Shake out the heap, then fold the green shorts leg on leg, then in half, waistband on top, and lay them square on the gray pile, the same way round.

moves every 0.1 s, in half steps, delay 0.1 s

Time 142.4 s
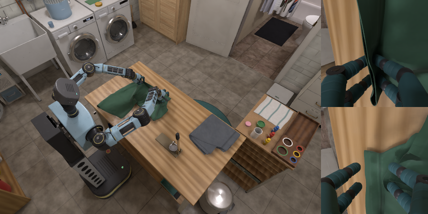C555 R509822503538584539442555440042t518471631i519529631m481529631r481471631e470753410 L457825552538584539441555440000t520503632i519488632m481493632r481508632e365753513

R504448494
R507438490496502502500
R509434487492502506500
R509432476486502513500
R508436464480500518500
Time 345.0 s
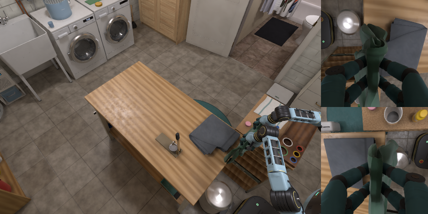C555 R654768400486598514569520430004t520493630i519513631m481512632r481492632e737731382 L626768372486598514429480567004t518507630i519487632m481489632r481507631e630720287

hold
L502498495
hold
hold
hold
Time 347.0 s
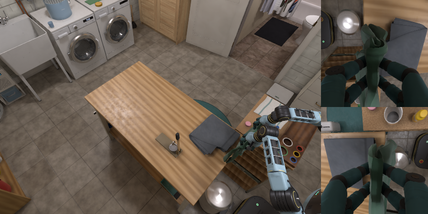C555 R655768399486598515569521430004t520493630i519513631m481512632r481492632e737731382 L627768371485598514429480567004t518507630i519487632m481489632r481507631e630720287

hold
hold
hold
hold
hold
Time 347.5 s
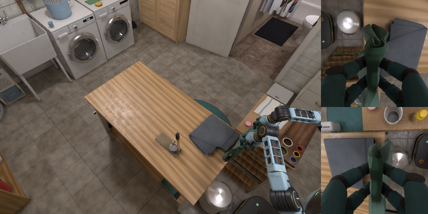C555 R655768399486598515569521430004t520493630i519513631m481512632r481492632e737731382 L627768371485598514429480567004t518507630i519487632m481489632r481507631e630720287

hold
hold
hold
hold
hold
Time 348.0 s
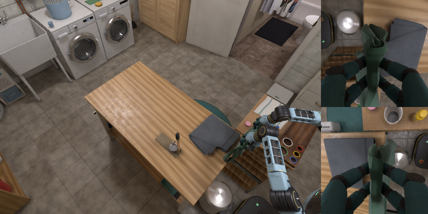C555 R655768399486598515569521430004t520493630i519513631m481512632r481492632e737731382 L627768371485598514429480567004t518507630i519487632m481489632r481507631e630720287

hold
hold
hold
hold
hold
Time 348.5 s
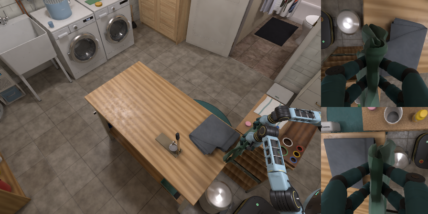C555 R655768399486598515569521430004t520493630i519513631m481512632r481492632e737731382 L627768371485598514429480567004t518507630i519487632m481489632r481507631e630720287

hold
hold
hold
hold
R496502502 L496502502
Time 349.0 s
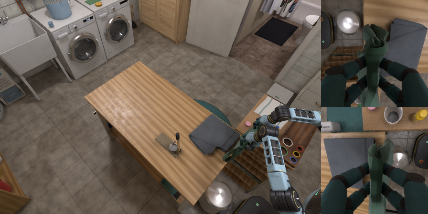C555 R655768399486598515569521430004t520493630i519513631m481512632r481492632e737731382 L627768371485598514429480567004t518507630i519487632m481489632r481507631e630720287

R493508508503500501500 L490506507503500501500
R485514516503500503500 L482512515503500503500
R477520522504502505500 L475520522506502504500
R469528529507502506500 L468528530506502504500
R465534534507502506500 L461532535509502505500
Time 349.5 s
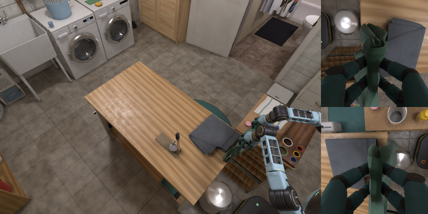C555 R652770402484597516568522430004t520493630i519513631m481512632r481492632e735733382 L624770375484597516429478567004t518507630i519487632m481489632r481507631e630722289

R462540537510502508500 L459538536510502507500
R461542535511500510500 L459542536513502509500
R463544534512500512500 L459544536514500511500
R463544534513500514500 L461546535516500510500
R463546534515500513500i500464477e482522499 L461548535517498512500
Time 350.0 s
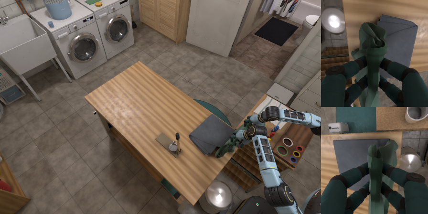C555 R645778410480596521566529431004t520493630i519513631m481512632r481492632e731737382 L616778382481596522431471567004t518507630i519488632m481489632r481507631e630727293

R463548534515500513500 L462550533517498512500
R464548532515500513500 L462550533518498511500
R464548532515500513500 L464548532518500511500
R469544527515500513500 L467546528516500510500
R474538525512498512500 L471540524515500509500
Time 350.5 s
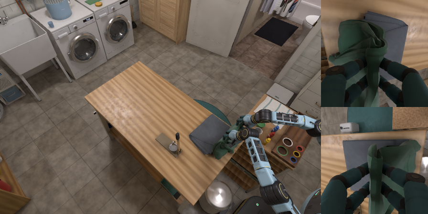C555 R637788417472591530563541434004t520492630i519513631m481512632r481492632e727742382 L608788390474591532433459562004t518507630i519488632m481489632r481507631e628733295

R480530520510498508500 L478532519511498506500
R486522513508500507500 L484522514509498505500
R492512506 L492512506506500504500
hold
hold
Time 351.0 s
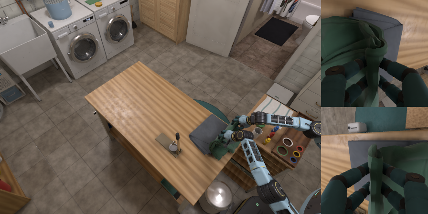C555 R632794422467588535560548436004t520492631i519513631m481511632r481492632e725746383 L603794394470588538435452559004t518507630i519488632m481489632r481507631e628737297

hold
hold
hold
hold
L500498496
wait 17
R497502499 L497502499503498501500
R495508502503500503500 L493508503503498503500
